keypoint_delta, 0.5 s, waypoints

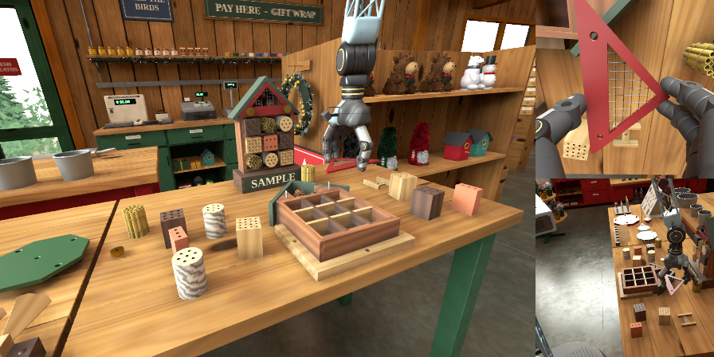R 238 204 735, 0 100 2, -39 -2 92, 88, tips 0 -59 176, 30 52 178, 0 52 178, -30 100 175. Base. Camera 325, -2 33 94, 100 5 0

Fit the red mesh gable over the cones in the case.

R383504431495500512508502486t500522498i500481498m500483498r500500500 B500500500
